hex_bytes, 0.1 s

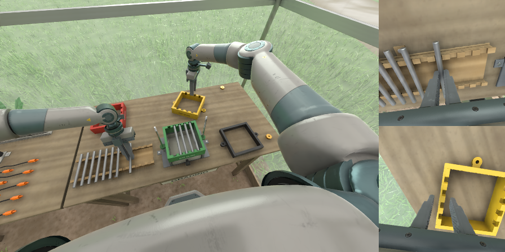R 26 583 692, 0 100 0, -33 0 -94, 38. L -306 630 239, 9 94 -33, 97 0 25, 11. Base. Camera 656, 0 82 57, 100 0 0

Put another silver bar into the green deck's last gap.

803803861800800800B3D7CD7FF770800800800FFF800800800
